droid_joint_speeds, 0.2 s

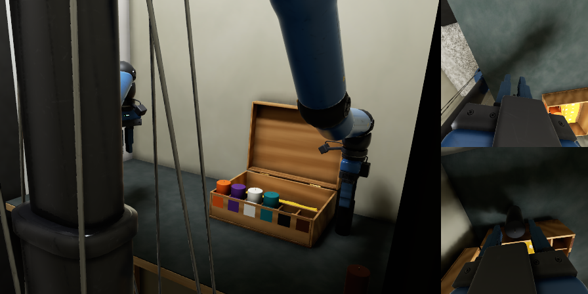R joints 4 31 50 0 -81 85, 606 -251 109, 0 0 -100, -100 -2 0, 59. L joints 29 -5 117 0 -112 38, 354 366 203, 0 0 -100, 92 -39 0, 18. Torso joints 844. Base. Camera -446 -421 527, 84 47 -27, 50 -86 4

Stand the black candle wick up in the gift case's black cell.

[0.00, 0.09, -0.36, 0.00, 0.27, 0.00, 0.38, 0.00, 0.00, 0.00, 0.00, 0.00, 0.00, 0.81, 0.000, 0.000, 0.000, 0.00]
